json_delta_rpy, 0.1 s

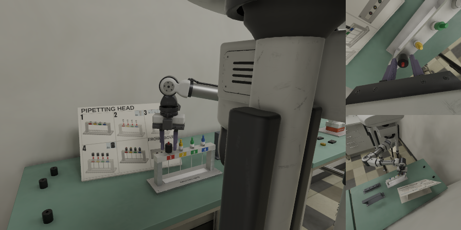R 626 -53 152, 0 0 -100, -63 -78 0, 35. Base. Camera 11 322 449, 82 -52 -24, -54 -84 1

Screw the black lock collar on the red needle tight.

{"arm": {"position": {"x": 0.5, "y": -0.3, "z": 0.1}, "rotation": {"roll": 0.1, "pitch": 0.1, "yaw": 12.9}}}
